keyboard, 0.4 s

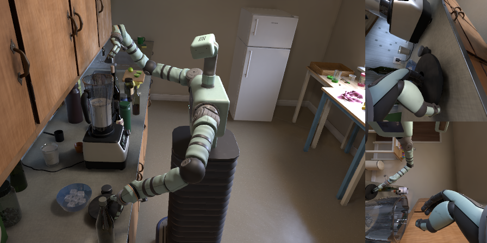R -342 460 1410, -45 65 -62, 52 -37 -77, 20, tips 12 23 105, 18 56 105, 3 56 105. L -242 993 879, -28 93 -26, 68 0 -74, 49, tips 12 -8 104, 18 -69 105, 4 -71 105. Base. Camera 1036, 4 50 87, 100 -7 0

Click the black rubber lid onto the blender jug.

R> x1 L> a2 r79 w21 x15
